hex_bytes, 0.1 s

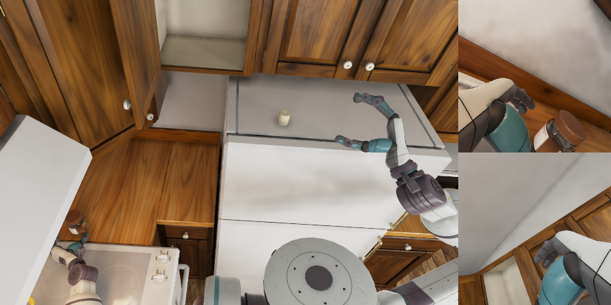R 362 517 622, -85 6 53, 36 -66 66, 100, tips 22 -2 153, 30 119 154, 6 118 154. L -624 1315 659, -9 41 91, 100 0 10, 107, tips 22 5 153, 30 -122 155, 6 -124 154. Camera 1387, 5 73 68, 100 -7 0

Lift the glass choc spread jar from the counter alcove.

8008008008008008002768008008008008008008008008007F27FE8C37D07F78122107FF7EE8008007EB7FF8007DD800
